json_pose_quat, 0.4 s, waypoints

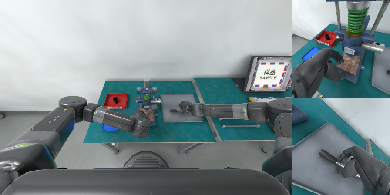R 461 -283 759, 0 1 -100, 100 1 0, 20, tips 15 29 124, 24 64 125, 6 64 125, -10 40 66, -21 39 60. L 359 4 860, 27 -40 -88, -70 -70 11, 32, tips 15 -23 124, 24 -70 125, 7 -70 125, -10 -40 66, -21 -39 59. Base. Head 0 52. Camera 69 -2 1445, 61 0 -79, 0 -100 0
{"right": {"position": [0.461, -0.283, 0.759], "rotation": [0.003, -0.704, -0.710, -0.001], "gripper": 0.020, "thumb": [0.015, 0.029, 0.124], "index": [0.024, 0.064, 0.125], "middle": [0.006, 0.064, 0.125], "ring": [-0.010, 0.040, 0.066], "little": [-0.021, 0.039, 0.060]}, "left": {"position": [0.359, 0.004, 0.860], "rotation": [0.142, 0.899, -0.359, 0.205], "gripper": 0.032, "thumb": [0.015, -0.023, 0.124], "index": [0.024, -0.070, 0.125], "middle": [0.007, -0.070, 0.125], "ring": [-0.010, -0.040, 0.066], "little": [-0.021, -0.039, 0.059]}, "base": [0.000, 0.000, 0.000], "head": [-0.001, 0.908]}

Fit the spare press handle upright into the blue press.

{"right": {"rotation": [0.002, -0.703, -0.711, -0.002], "gripper": 0.006, "thumb": [0.015, 0.036, 0.124], "index": [0.024, 0.055, 0.126], "middle": [0.006, 0.056, 0.125]}, "left": {"position": [0.359, 0.005, 0.859], "thumb": [0.015, -0.023, 0.125], "ring": [-0.010, -0.040, 0.065]}}
